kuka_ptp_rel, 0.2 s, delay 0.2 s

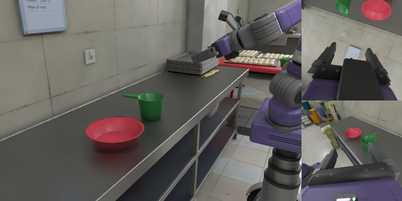R joints -14 -14 -19 132 59 47 69, 371 -100 715, 48 81 -35, 87 -49 4, 94. L joints 51 -27 -9 122 57 66 87, 304 381 746, 87 -26 -42, 21 96 -18, 94. Torso joints 190. Camera 5 1232 895, 49 -80 -34, -86 -52 -1

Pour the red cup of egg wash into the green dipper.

R: PTP_REL {A1 -0.17, A2 0.40, A3 -0.74, A4 0.80, A5 0.88, A6 -0.20, A7 -1.76}
L: PTP_REL {A1 -0.03, A2 0.24, A3 -0.31, A4 0.78, A5 0.32, A6 -0.34, A7 -1.09}
SET_torso({t1 -17.5})
